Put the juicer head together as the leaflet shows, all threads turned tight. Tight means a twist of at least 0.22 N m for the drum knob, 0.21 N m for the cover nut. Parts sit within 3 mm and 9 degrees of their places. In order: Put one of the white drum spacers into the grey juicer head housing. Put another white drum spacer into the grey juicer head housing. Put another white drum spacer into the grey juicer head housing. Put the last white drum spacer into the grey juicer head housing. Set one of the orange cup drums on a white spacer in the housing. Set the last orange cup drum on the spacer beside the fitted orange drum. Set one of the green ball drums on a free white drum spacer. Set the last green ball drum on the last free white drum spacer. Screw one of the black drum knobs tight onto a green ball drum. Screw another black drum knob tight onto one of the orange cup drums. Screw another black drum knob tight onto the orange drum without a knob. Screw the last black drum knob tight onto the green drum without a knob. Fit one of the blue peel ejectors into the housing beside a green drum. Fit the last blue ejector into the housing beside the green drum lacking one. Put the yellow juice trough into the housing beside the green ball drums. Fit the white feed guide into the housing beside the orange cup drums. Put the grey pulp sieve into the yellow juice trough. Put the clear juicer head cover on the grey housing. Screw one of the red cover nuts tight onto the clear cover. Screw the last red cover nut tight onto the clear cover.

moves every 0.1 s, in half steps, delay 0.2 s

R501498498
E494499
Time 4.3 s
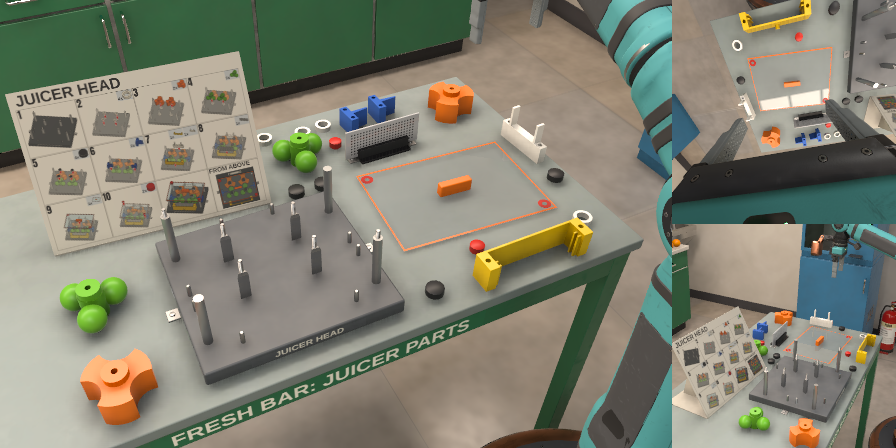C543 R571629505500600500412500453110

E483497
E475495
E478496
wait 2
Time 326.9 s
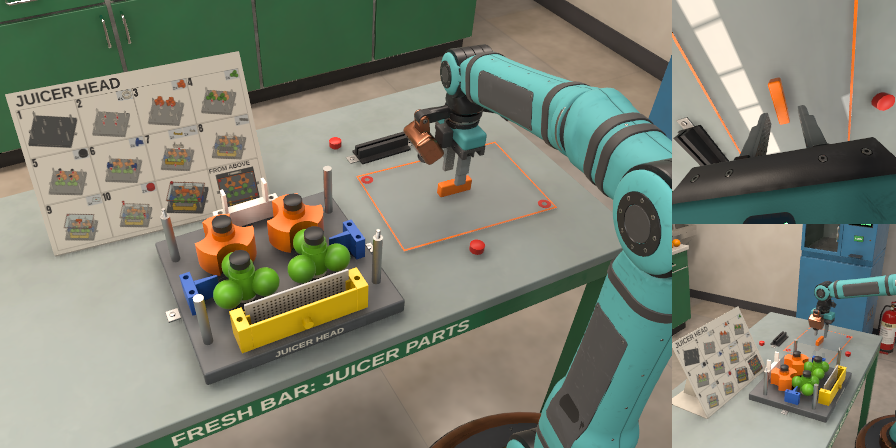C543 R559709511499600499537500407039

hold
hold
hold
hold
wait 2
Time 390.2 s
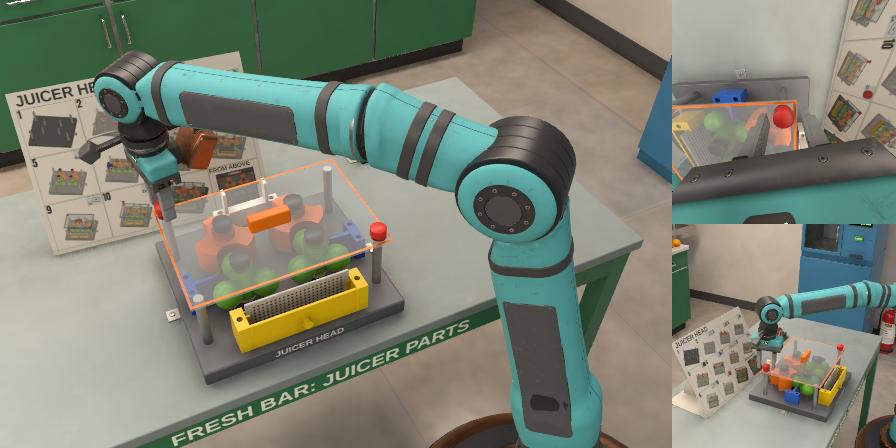C543 R429684457500600500433500575042

R503496498501372502500
R502496499501370502500
R502498500500370500500
R502498500500372500500
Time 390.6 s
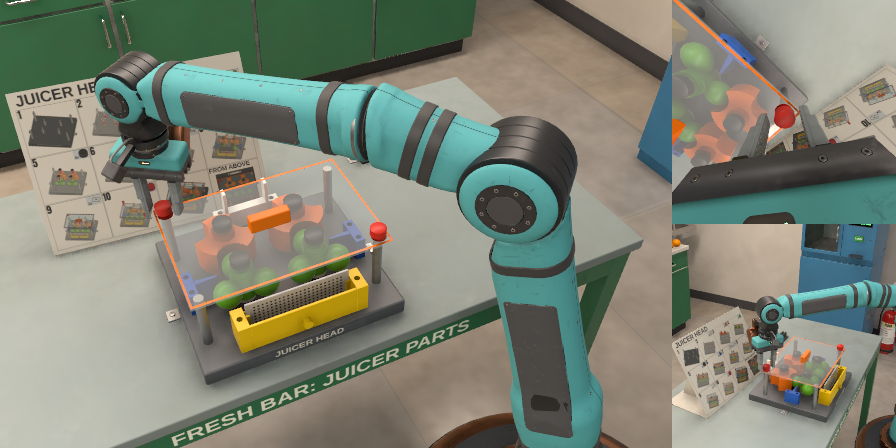C543 R429684457500600500400500503042

R502496499500372500500
R503496499502372501500
R503496500502372501500
R504498499500372500500
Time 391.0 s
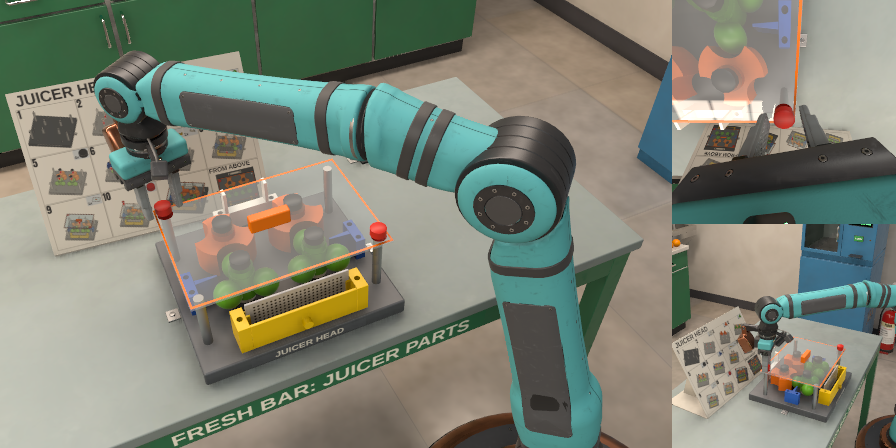C543 R429684457500600500429500429042

R504498498500372500500
R502498499500370500500
R502496500500370500500
R502496500500372500500
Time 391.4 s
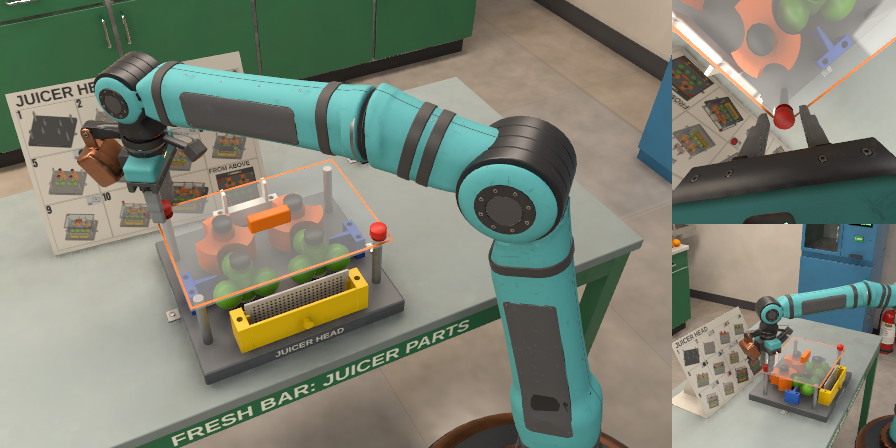C543 R429684457500600500503500400042

R503496499500372500500
R503496499500372500500
R504496498500372500500
R503498500500372500500
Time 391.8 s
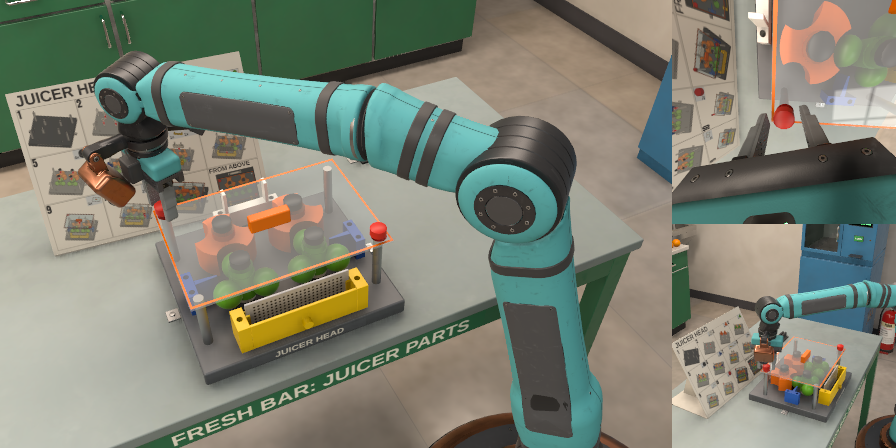C543 R429684457500600500575500434042

R502498499500372500500
R502498500500370500500
R502496498500372500477
R504496499500428500500
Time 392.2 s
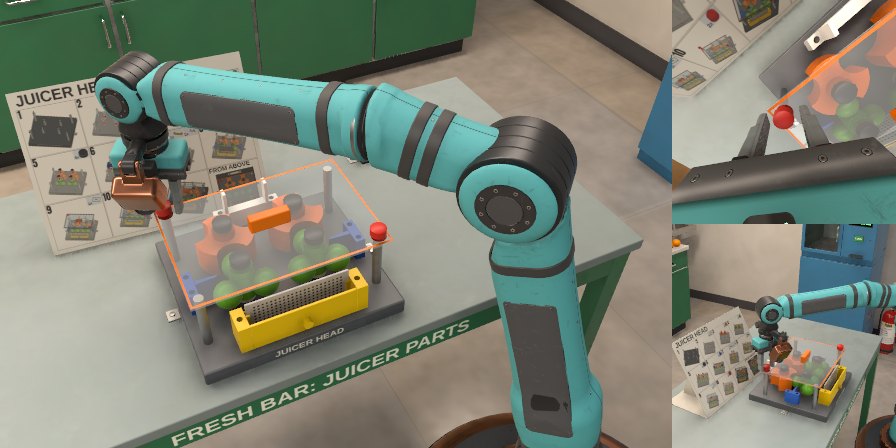C543 R429684457500600500600500509042

R503496499500516500500
R504498500500590500500
R504498500500622500500
R504498499500628500492
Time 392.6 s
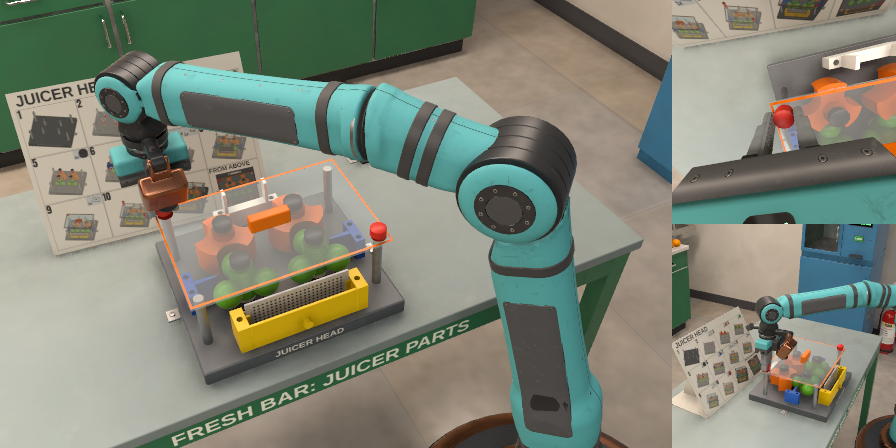C543 R429684457500600500593500537027

R504498500500630500500
R504498500500630500500
R504498499500630500500
R504498500500630500500
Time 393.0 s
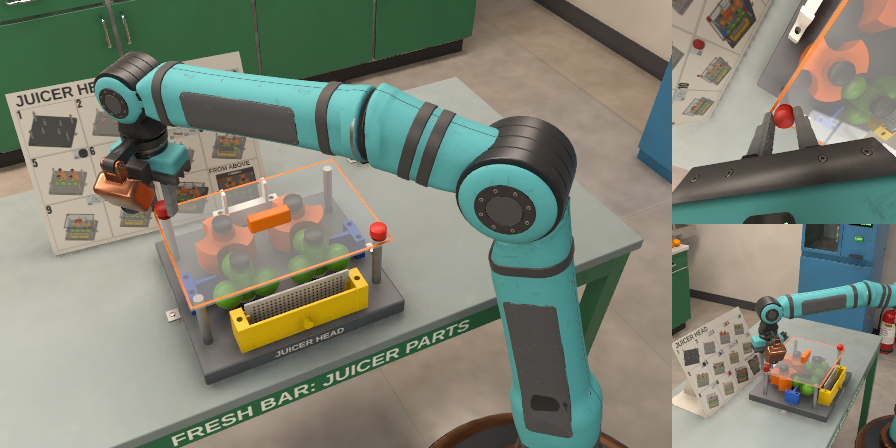C543 R429684457500600500591500459027

R504498499499630501500
R504498501499630502500
R504498500500630500500
R504498499498630500500
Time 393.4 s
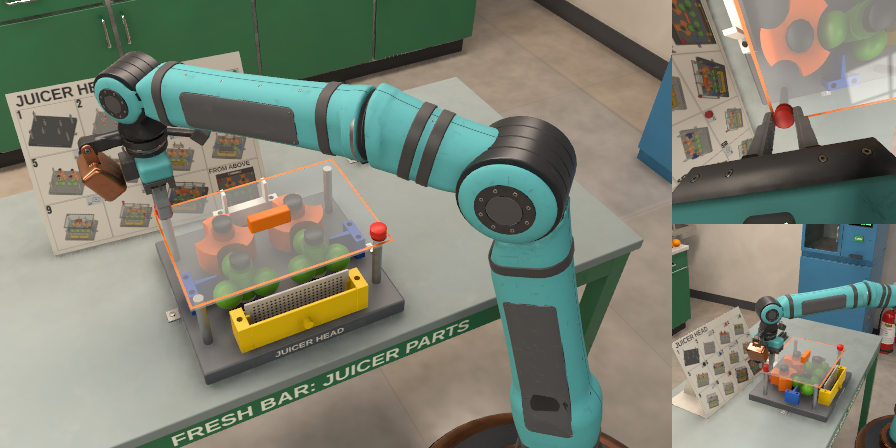C543 R429684457499600500533500405027

R504498500498630500500
R504498499498630500500
R504498499500630500500
R504498499500630500500
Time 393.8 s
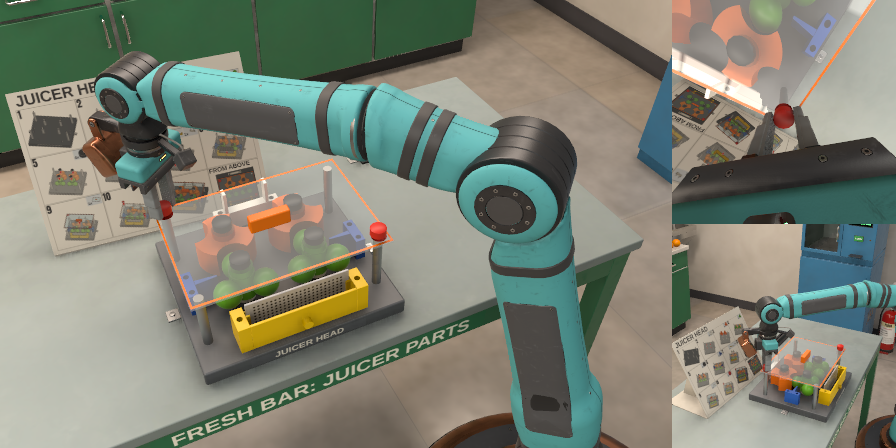C543 R429684457499600500454500411027

R504498499500630500500
R506498499498630499500
R504498500498630499500
R504498499498630500500
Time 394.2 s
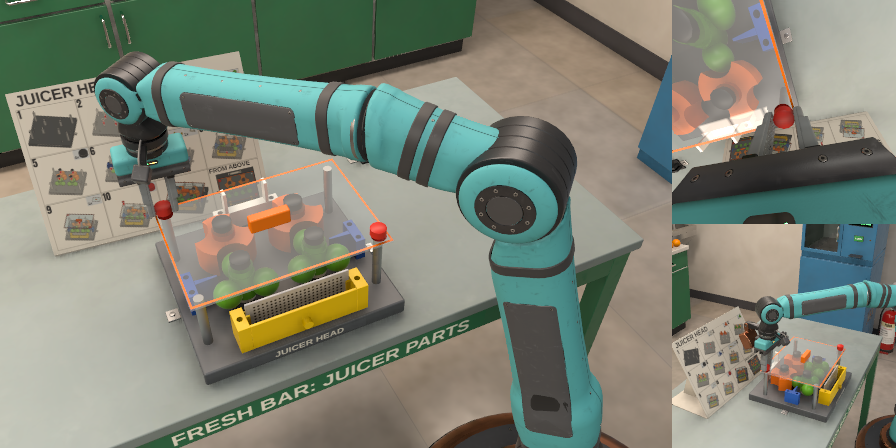C543 R429684457500600501404500473027

R504498500500630500500
R504498499500630500500
R504498498500630500500
R504498499500630500500
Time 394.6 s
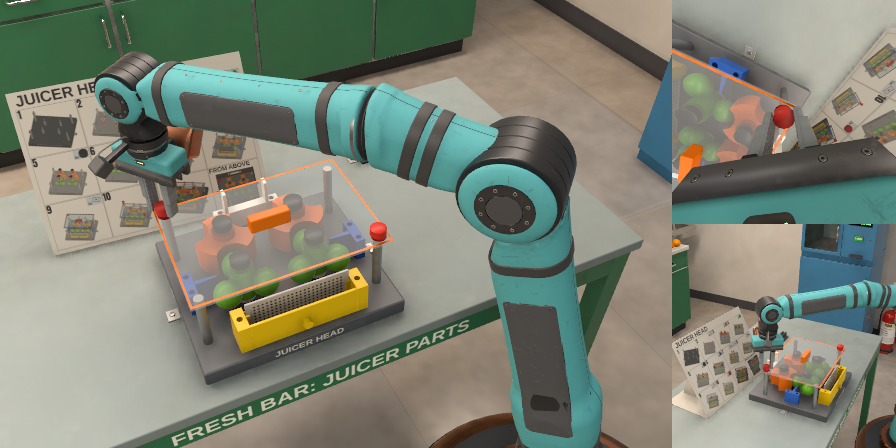C543 R429684457500600500414500551027

R504498498500630500500
R503498499500616500500
R504498499500576500500
hold
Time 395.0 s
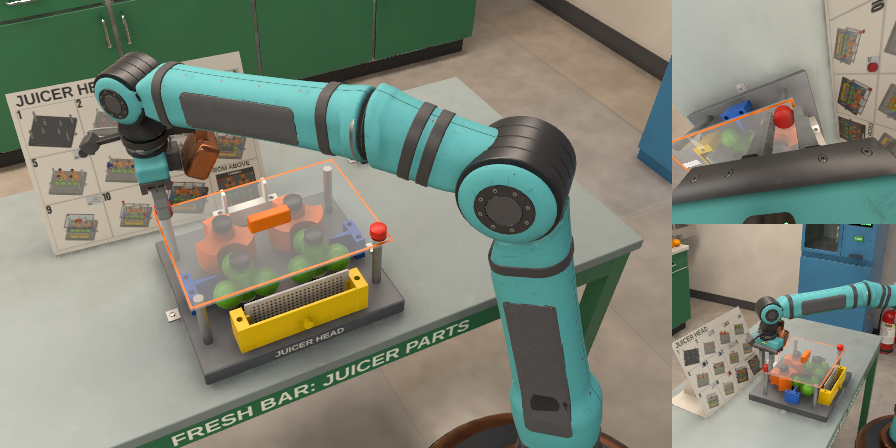C543 R429684457500600500479500598027

hold
hold
R502496500
hold
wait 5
